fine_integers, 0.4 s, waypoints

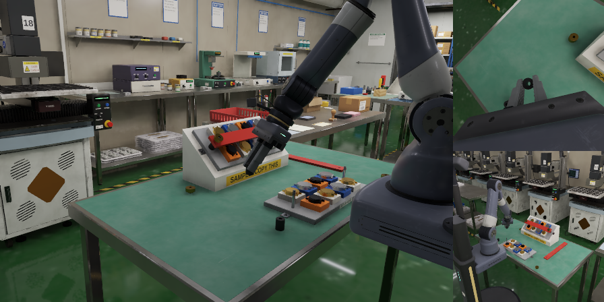R 412 207 132, 26 47 -84, 87 -48 0, 20. Base. Camera -129 871 404, 66 -70 -27, -72 -69 3
41233,20689,13172,-23892,-14074,-6935,2000,0,0,0

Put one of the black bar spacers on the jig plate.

33321,12103,11470,-22287,-16050,-6492,1174,8,-5,3
